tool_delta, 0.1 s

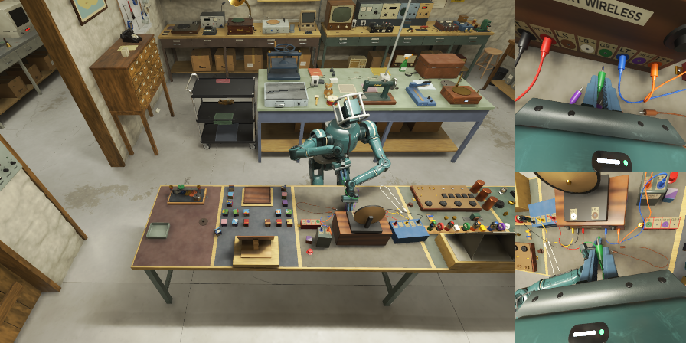R 549 1303 1240, 27 89 -36, -95 19 -24, 11. L 658 1644 1214, -1 74 -67, -100 1 2, 11. Base. Camera 2500, -1 71 71, 100 2 0

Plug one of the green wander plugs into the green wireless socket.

R500500502500500500489 L501500502500500500489 B500500500
